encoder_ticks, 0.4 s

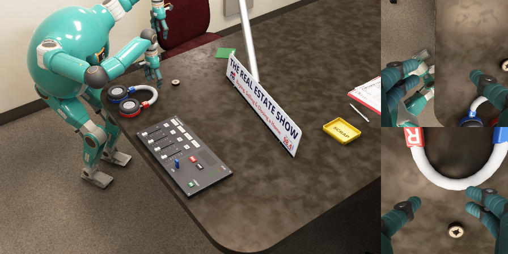R joints 119 43 -65 98 -86 99 110, 488 -10 74, 0 0 -100, -88 47 0, 58, tips 0 -40 146, 12 35 146, -12 36 146. L joints 141 95 -79 130 -60 96 39, 375 244 169, 0 0 -100, 88 -47 0, 66, tips 0 42 145, 12 -41 147, -12 -41 147. Torso joints 308. Base. Camera 1464 -1313 1215, -39 64 -66, 87 48 -5
3407,2535,1305,3165,1068,3178,3304,58,0,-40,146,12,35,146,-12,36,146,3651,3132,1146,3527,1362,3145,2490,66,0,42,145,12,-41,147,-12,-41,147,308,0,0,2048

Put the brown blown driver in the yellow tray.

3462,2359,1279,2940,1036,3166,3259,60,0,-39,145,12,39,147,-12,38,146,3651,3132,1147,3527,1362,3144,2490,66,0,42,145,12,-41,147,-12,-41,147,308,0,0,2048
